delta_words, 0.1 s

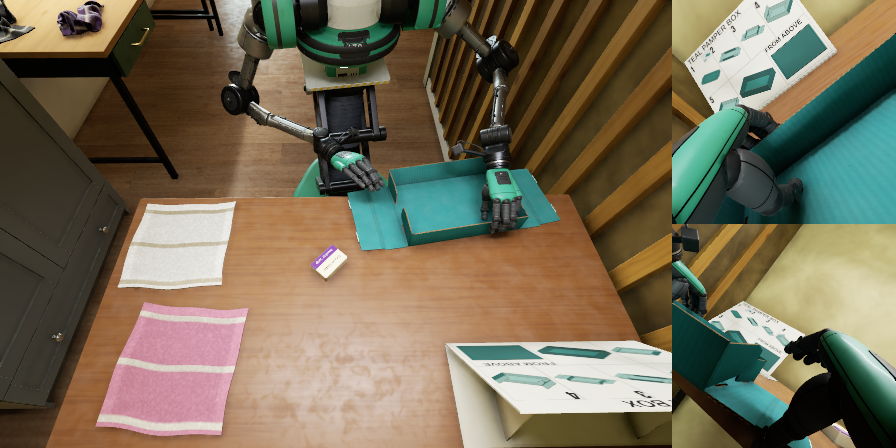R 96 730 593, 50 53 -69, 30 -85 -44, 96, tips 15 -12 123, 21 106 124, 4 106 125, -13 107 122, -28 104 102. L 405 748 496, 0 91 -41, -4 41 91, 42, tips 16 -23 123, 21 -82 125, 4 -79 125, -12 -75 122, -27 -89 109. Base. Camera 774, 0 84 55, 100 0 0

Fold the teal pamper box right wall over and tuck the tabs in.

R up 10 near 2 tipaway 0t499501501i500500500m500500501r500500500l500500500 L down 12 tipaway 0 open 7t500508501i500502500m500500500r500501500l499499499 B500500500
